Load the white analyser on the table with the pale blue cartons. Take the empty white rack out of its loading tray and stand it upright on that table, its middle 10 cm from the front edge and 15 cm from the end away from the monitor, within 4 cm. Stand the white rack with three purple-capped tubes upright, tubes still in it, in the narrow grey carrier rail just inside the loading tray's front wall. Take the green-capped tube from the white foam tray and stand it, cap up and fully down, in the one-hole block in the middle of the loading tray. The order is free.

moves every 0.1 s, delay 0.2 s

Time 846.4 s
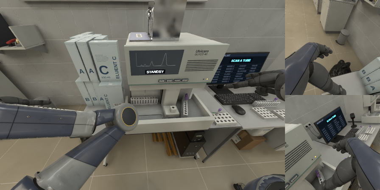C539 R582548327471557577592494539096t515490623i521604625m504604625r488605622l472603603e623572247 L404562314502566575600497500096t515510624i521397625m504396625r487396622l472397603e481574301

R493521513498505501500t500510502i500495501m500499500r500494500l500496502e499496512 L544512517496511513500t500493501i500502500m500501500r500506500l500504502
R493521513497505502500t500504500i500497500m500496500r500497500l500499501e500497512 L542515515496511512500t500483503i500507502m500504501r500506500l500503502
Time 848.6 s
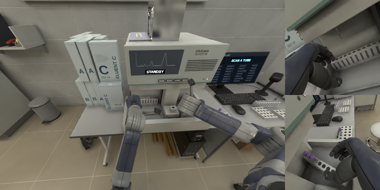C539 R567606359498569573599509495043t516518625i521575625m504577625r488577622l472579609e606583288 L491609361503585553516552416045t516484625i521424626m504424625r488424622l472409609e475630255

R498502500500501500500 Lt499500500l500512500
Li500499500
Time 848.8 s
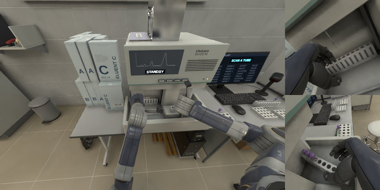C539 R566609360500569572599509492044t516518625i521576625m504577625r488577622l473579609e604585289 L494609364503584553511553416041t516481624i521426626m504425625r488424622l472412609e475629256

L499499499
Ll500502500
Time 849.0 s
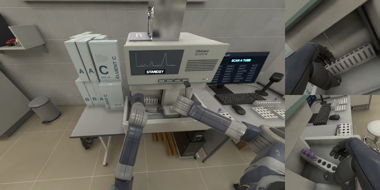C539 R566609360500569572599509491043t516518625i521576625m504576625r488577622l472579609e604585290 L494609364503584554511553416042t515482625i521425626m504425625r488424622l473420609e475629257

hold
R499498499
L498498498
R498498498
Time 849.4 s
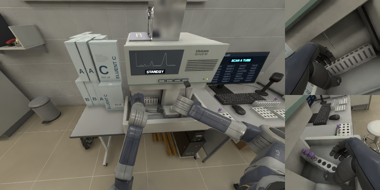C539 R566609360500569572599509492043t516518625i521576625m504576625r488577622l473579609e604585290 L494609364503584554511553416042t515482625i521425626m504425625r488424622l473422609e475629256

hold
R499499499
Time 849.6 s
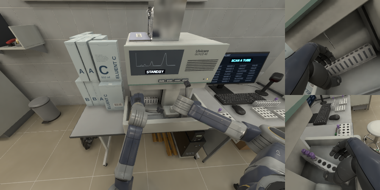C539 R566608360500569572599509492043t516518625i521576625m504576625r488577622l473579609e604585290 L494609364503584554511553416042t515482625i521425626m504425625r488424622l473422609e475629257

hold
L499500500
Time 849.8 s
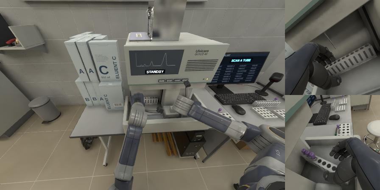C539 R566608360500569572599509492043t516518625i521576625m504576625r488577622l473579609e604585290 L494609364503584554511553416042t515482625i521425626m504425625r488424622l473422609e475629256

L499503504
L499508510
L499513519
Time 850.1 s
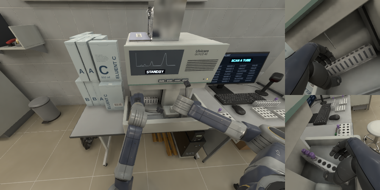C539 R566608360500569572599509492043t516518625i521576625m504576625r488577622l473579609e604585290 L494610366503584554511553416042t515482625i521425626m504425625r488424622l473422609e475629257

L499516526
L498514529
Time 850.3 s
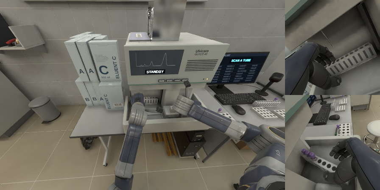C539 R566608360500569572599509492043t516518625i521576625m504576625r488577622l473579609e604585290 L494613369503584554511553416042t515482625i521425626m504425625r488424622l473422609e475629258

L497510527
L498508518
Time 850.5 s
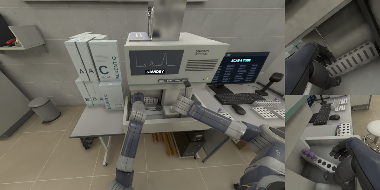C539 R566608360500569572599509492043t516518625i521576625m504576625r488577622l473579609e604585290 L494616376503584553511553416042t515482625i521425626m504425625r488424622l473422609e476627261

L499508509
L498506503
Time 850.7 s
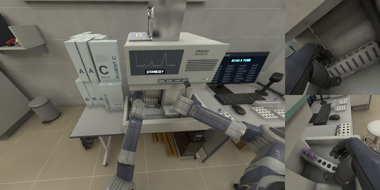C539 R566608360500569572599509492043t516518625i521576625m504576625r488577622l473579609e604585290 L493619381504584554511553416042t515482625i521425626m504425625r488424622l473422609e476626264

L498506500
L499506497
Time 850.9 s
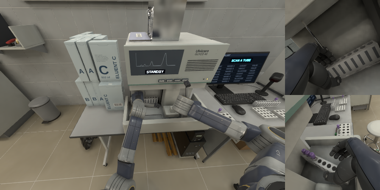C539 R566608360500569572599509492043t516518625i521576625m504576625r488577622l473579609e604585290 L493619382504584555511554416043t515482625i521425626m504424625r488424622l473422609e476626265

L499505495
L499505492
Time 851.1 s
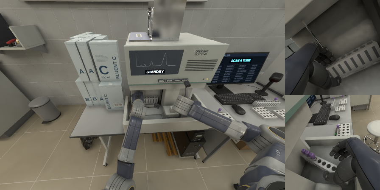C539 R566608360500569572599509492043t516518625i521576625m504576625r488577622l473579609e604585290 L493619382503584555511554417043t515482625i521425626m504422625r488424622l473422609e476627264

L499504488m499504500
L499504486
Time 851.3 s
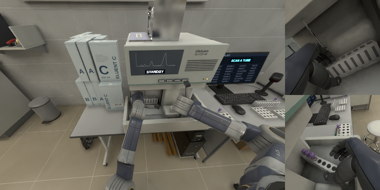C539 R566608360500569572599509492043t516518625i521576625m504576625r488577622l473579609e604585290 L493619380503584555511554417044t515482625i521425626m504421626r488424622l473422609e475627263

L500503487m499507499
L500503490m500509499
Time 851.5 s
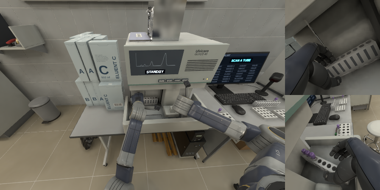C539 R566608360500569572599509492043t516518625i521576625m504576625r488577622l473579609e604585290 L493619377503584555511554417045t515482625i521425626m504420626r488424622l473422609e474628261

L500503492m500509498
Lm501510498
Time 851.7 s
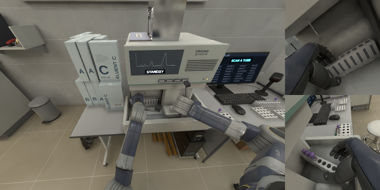C539 R566608360500569572599509492043t516518625i521576625m504576625r488577622l473579609e604585290 L494619376503584555511554417045t515482625i521425626m503420626r488424622l473422609e474629260

Lm501510498
Lm501510498
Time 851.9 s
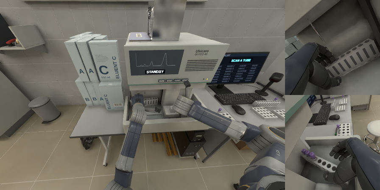C539 R566608360500569572599509492043t516518625i521576625m504576625r488577622l473579609e604585290 L494619375503583555511554417044t515482625i521425626m503421626r488424622l473422609e474629259

Lm500510498
Lm500510498
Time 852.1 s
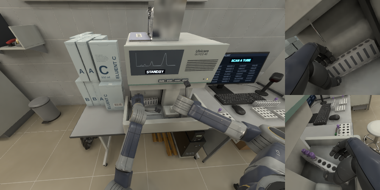C539 R566608360500569572599509492043t516518625i521576625m504576625r488577622l473579609e604585290 L494619375503583555511554417043t515482625i521425626m504423625r488424622l473422609e474629259

hold
R499500500l500499500
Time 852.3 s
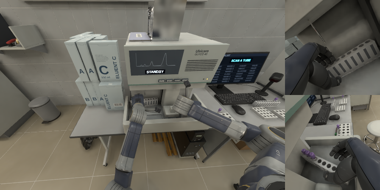C539 R566608360500569572599509492043t516518625i521576625m504576625r488577622l473579609e604585290 L494619375503583555511554417043t515482625i521425626m504424625r488424622l473422609e474629259

R500503502500501500500 L499501498
R501506505500503500500t499501500r500499500l500499500 L499497499m500509499
R502511509500504500500i500499500m500499500l500499500 L499492503497499499500
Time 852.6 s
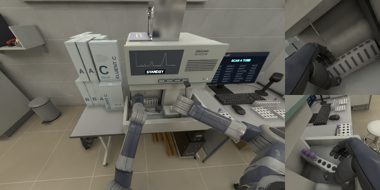C539 R566608361500569572599509491043t516518625i521576625m504576625r488577622l472579609e604585290 L494619375503583555511554417043t515482625i521425626m504424625r488424622l473422609e474629260

R502514511500505500500t500502500i500498500m500498500r500497500l500498500 L499489507495499499500e514487513
R502515510500504500500t500505499i500497500m500499500 L498494512495499498500m500496501
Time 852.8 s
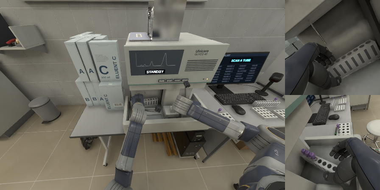C539 R567611363503569572599509488043t515518625i521576625m504576625r488576622l472578609e603586291 L494617375503585553511552416039t515482625i521425626m504432624r488424622l473422609e475628261

R502515509500503500500t500503500i500497500m500497500r500497500l500497500 L497503514495499498500t500499500m500493501r500501500
R502513506t500505499m500499500e496502503 L497511509496499499500m500493501
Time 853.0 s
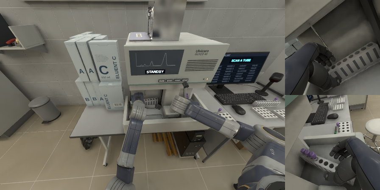C539 R568615365505569572598509485040t515520625i521574625m504575625r488575622l472577609e601588292 L493616378504587550513549414039t515482625i521425626m504432624r488424622l473422609e478625264

R501510504t501511498i500495499m500497499r500498500l500497500 L498514502t500498500i500501500m500497501r500502500l500501500
R500506502t500502500i500499500m499500500 L499512499
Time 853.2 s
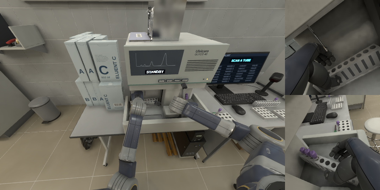C539 R568618367506569572598509483037t515522624i521573625m504574625r488574622l472576609e600589292 L493618380504588547514546412041t515482625i521425626m504428625r488424622l473422609e479624266

R500504501t500506499i500496499m500498500l500499500 L499507498
Rt499494501i500501501m500499501 L499503499i500501500l500501500
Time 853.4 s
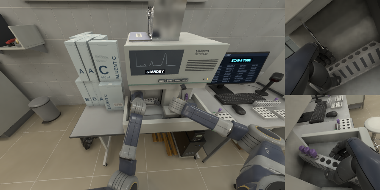C539 R569620368506569572598509483029t516527623i521570625m504573625r488573622l472574609e600589292 L493621380504589546514545412041t515481625i521425626m504426625r488425622l473423609e478624265

R499500499 L499501499
hold
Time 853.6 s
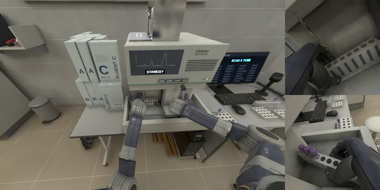C539 R569621368506569572598509483028t515528623i521569625m504572625r488572622l472574609e600589292 L493622380504588547514546412039t515480625i521426626m504426626r488426622l473423609e478625265

Rt500503501i500496500m500496500r500496500l500496500 Lt500495500i500505500m500505500r500504500l500504500
Rt500511501i500488500m500488500r500488500l500488500 Lt500487500i500513500m500513500r500512500l500511500
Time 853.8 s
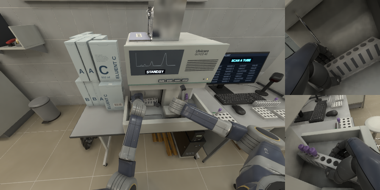C539 R569621368506569572598509483033t515524624i521571626m504572625r488572622l472574609e600589292 L493623380504588547514546412039t515480625i521426626m504426626r488426622l473424609e478625265

Rt501506499i500495499m500498499r500493500l500493500 Lt500487500i500513500m500513500r500512500l500512500
Rt501515495i500491497m500496498r500493500l500494500 Lt500496499i500502499m500501499r500507500l500507500
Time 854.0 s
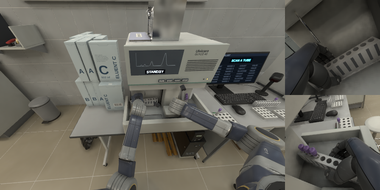C539 R569621368506569572598509483030t515525625i521569626m504570625r488570622l472572609e600589292 L493623380504588547514546412035t515478625i521429626m504428626r488428622l472426609e478625265

Rt503525490i500487495m500496497r500497499 Lt501487496i500504498m500499498l500501500
Rt503526490i500485495m500494498r500496499 Lt503476491i500508496m500501497r500503499l500501500
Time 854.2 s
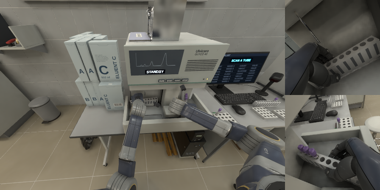C539 R569621368506569572598509483024t515527625i521566626m504566625r488564622l472565609e600589292 L493622380504588547514546412024t515475626i521435626m504436626r488436622l472434609e478625265

Rt502524491r500495498 L499499498t503473490i500512496m500505498l500502499
R499495499t501523492i499484495m500494498 L500494491t502476491i499514495r500504499
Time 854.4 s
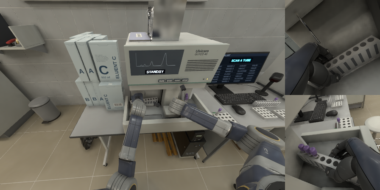C539 R569621368506569572598509483021t516530624i521566625m504566624r488564622l472564609e600589292 L493623380504588546514545412023t515471624i521433625m504434625r488436622l472434609e478625265

R500490498500498500500 L501488483t501476491i499516495m501507498
R500483498501495500500 L501485479i499517495r500504499
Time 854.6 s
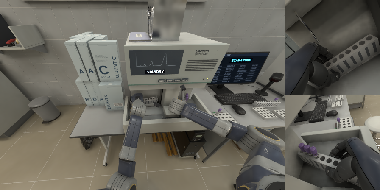C539 R569620368506569572598509483021t516530624i521566625m504565624r487563622l472564609e600589292 L493622379504588546514545412022t516470624i521433625m504434624r487436622l472435609e478625264

R500477497501494499500 L500487480
R500475497500494499500e509487496 L500492487
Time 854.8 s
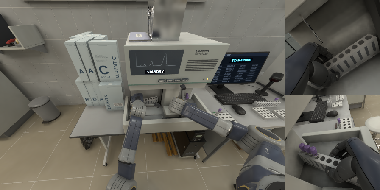C539 R569617368503569572599509487021t516530624i521566625m504565624r487563621l472564609e602588291 L493619374504588547514546412021t516471624i521434625m504435624r487437622l472436609e477626262

R500476498500494500500e509485496
R500482498500495500500
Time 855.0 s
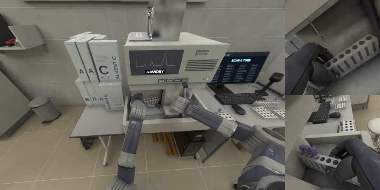C539 R569611368500569572599509491021t516530624i521566625m504565624r487563621l472564609e603585291 L493617372504588547514546412021t516471624i520434625m505435624r487437622l472436609e477627261

R499488498500496500500
R500493499
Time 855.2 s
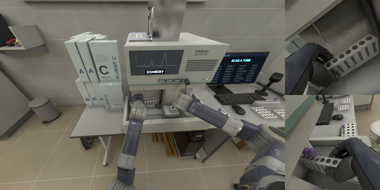C539 R569608367498569572599509495021t516530624i521566625m504565624r487563621l472564609e605583290 L494617372504588547514546412021t516471624i520434625m505435624r487437622l472436609e477627261

hold
R499499499
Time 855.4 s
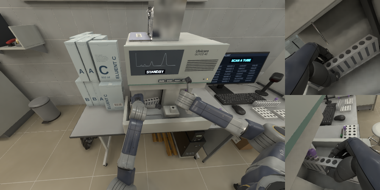C539 R569606367496569572600509497021t516530624i521566625m504565624r487563621l472564609e606582289 L494617372504588547514546412021t516471624i520434625m505435624r487437622l472436609e477627261

Rt500523491r501497499
Lt500475491i500515496r501504499
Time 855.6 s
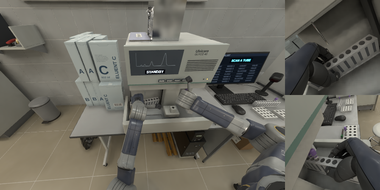C539 R569606367496569572600509497021t516530624i521566625m504565624r487563621l472564609e606582289 L494617372504588547514546412021t516471624i520434625m505435624r487437622l472436609e477627261

hold
Re497509500
Re492525498
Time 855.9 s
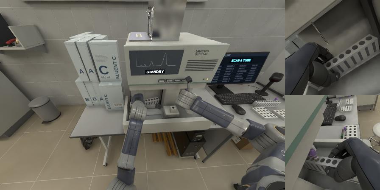C539 R569606367496569572600509497021t516530624i521566625m504565624r488563621l472564609e606582289 L494617372504588547514546412021t516471624i521434625m505435624r488437622l472436609e477627261

Re487536497
Re484538497
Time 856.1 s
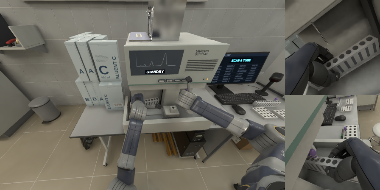C539 R569606367496569572600509497021t516530624i521566625m504565624r488563621l472564609e604587289 L494617372504588547514546412021t516471624i521434625m505435624r488437622l472436609e477627261

Re481537497
Rt499523492r500497499e479534496
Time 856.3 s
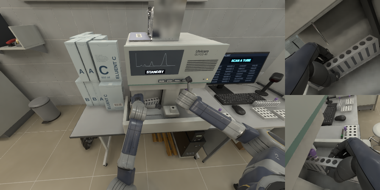C539 R569606367496570572600509497021t516530623i521566625m504565624r488563621l472564609e601595288 L494617372504588546514546412021t516471624i521434625m505435624r488437622l472436609e477627261

Re477532496
Re475530496 Lt499475491l501501500
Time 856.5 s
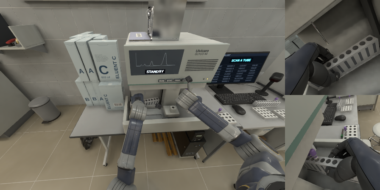C539 R569606367496570572600509497021t515530624i521566625m504565624r488563621l472564609e596603287 L494617372504588547514546412021t516471624i521434625m505435624r488437622l472436609e477627261

Re474527497
Re473525497
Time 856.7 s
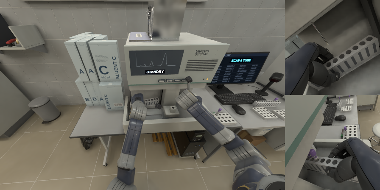C539 R569606367496570572600509497021t515530624i521565625m504565624r488563621l472564609e591610286 L494617372504588547514546412021t516471624i521434625m505435624r488437622l472436609e477627261

Re472523497
Re472520497
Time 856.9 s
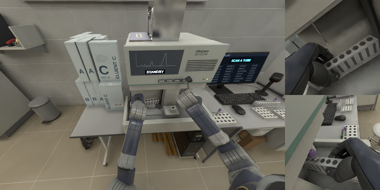C539 R569606367496570572600509497021t514529624i521565625m504565624r488563621l472564609e585615285 L494617372504588546514546412021t516471624i521434625m505435624r488437622l473436609e477627261

Re472518497
Re471516497
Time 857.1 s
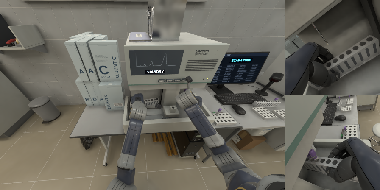C539 R569606367496570572600509497021t514529624i521565625m504565624r488563621l472564609e579620285 L494617372504588546514546412021t516471624i521434625m505435624r488437622l473436609e477627261

Re471513497
Re472511497
